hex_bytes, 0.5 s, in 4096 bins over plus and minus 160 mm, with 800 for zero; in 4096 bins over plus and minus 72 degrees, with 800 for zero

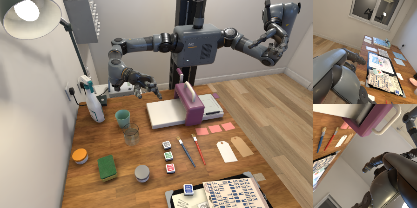R -26 444 550, 37 2 -93, 90 23 36, 52, tips 17 0 123, 28 93 125, 6 44 75, -13 40 67. L 442 300 658, -67 56 -48, -58 0 82, 71, tips 17 13 122, 29 -105 124, 6 -44 75, -13 -40 67. Camera 1446, 0 67 74, 100 0 0

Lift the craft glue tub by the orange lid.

81971EAE38D09E9C2073780080080080080080080080080080080080080080080080080080043E800800800800800800800800800800800800
